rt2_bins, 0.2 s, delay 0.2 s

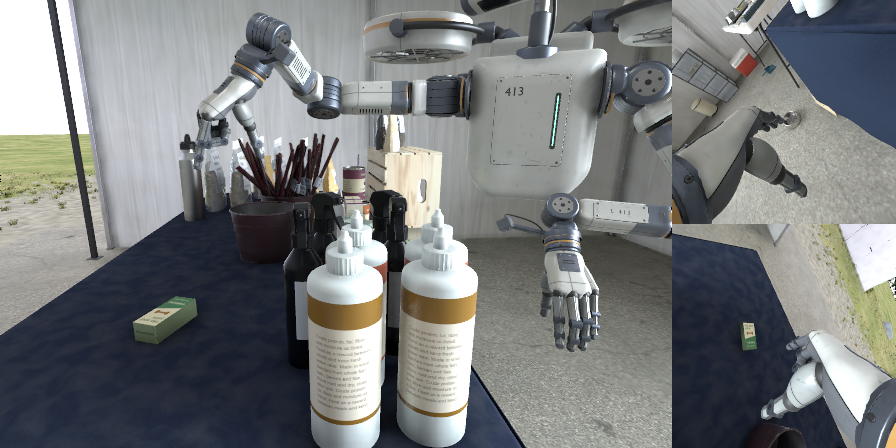R 458 -473 1023, -20 -8 -98, 83 -54 -13, 69, tips 15 -10 123, 15 104 124, 6 44 75, -10 41 66, -21 39 59. L 242 82 712, 0 0 -100, -97 -24 0, 96, tips 15 12 123, 21 -106 124, 4 -106 125, -13 -107 122, -28 -104 102. Camera 1011 18 1079, -87 -43 -25, -45 89 -1

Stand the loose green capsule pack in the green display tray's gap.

0 143 120 110 133 115 108 121 128 131 128 128 126 127 129 128 128 128 127 128 128 128 128 128 128 128 128 128 128 0 128 128 128 128 128 128 128 128 128 128 128 128 128 128 128
